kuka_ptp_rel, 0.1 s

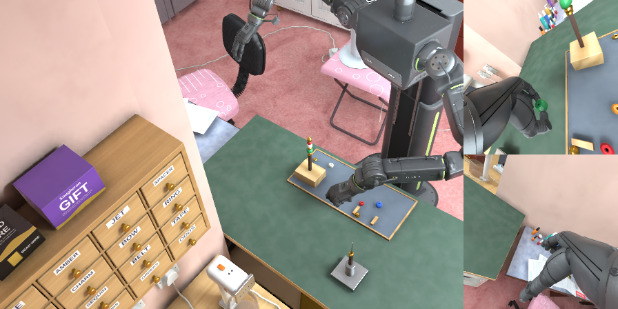R joints -1 108 13 121 89 -61 39, 456 -350 316, 0 0 -100, 100 0 0, 81, tips 13 -10 103, 18 89 104, 3 90 105, -11 90 102, -24 88 86. L joints 50 62 -60 103 73 -51 -2, 528 252 85, 0 0 -100, -79 61 0, 9, tips 14 -24 91, 15 -53 91, 5 -37 55, -9 -36 49, -18 -34 44. Torso joints 769. Base. Camera 1162 920 1433, -26 -60 -76, -83 53 -14

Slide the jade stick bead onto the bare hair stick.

L: PTP_REL {A1 1.79, A2 -0.19, A3 1.13, A4 -3.26, A5 2.26, A6 -2.05, A7 -2.43}
L: GRIP(0.0)
